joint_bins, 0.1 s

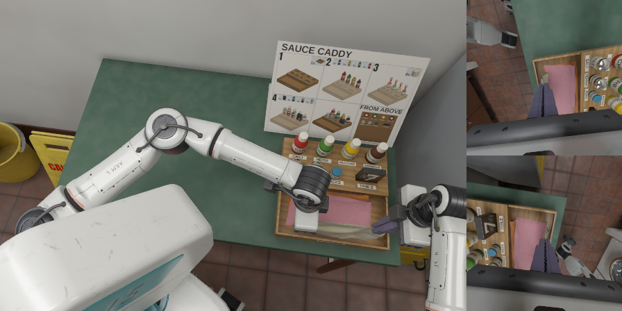R joints 91 53 -79 78 -84 102 -90, 507 -346 956, -8 12 -99, -90 -44 2, 2. L joints 103 -13 -94 68 -77 81 17, 420 -174 955, 5 -13 -99, 90 44 -1, 2. Torso joints 323. Base. Camera 144 -129 1838, 33 21 -92, 57 -82 1

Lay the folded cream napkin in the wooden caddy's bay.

127 125 127 125 127 126 127 8 126 129 127 127 127 127 126 6 128 128 128 128
